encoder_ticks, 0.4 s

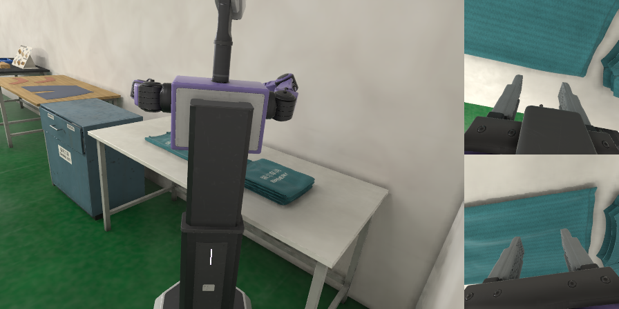R joints 102 22 57 80 -51 -76 -67, 559 -112 139, 0 0 -100, -65 -76 0, 59. L joints 83 24 81 104 -70 -96 70, 420 14 138, 0 0 -100, -65 -76 0, 58. Torso joints 830. Base. Camera -1050 69 696, 92 -11 -38, -9 -99 9
3204,2296,2695,2958,1463,1182,1285,59,2995,2317,2969,3235,1254,954,2846,58,830,0,0,2048

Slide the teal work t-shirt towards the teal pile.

3169,2317,2662,2968,1410,1251,1292,59,2933,2271,2955,3180,1182,986,2807,58,830,0,0,2048
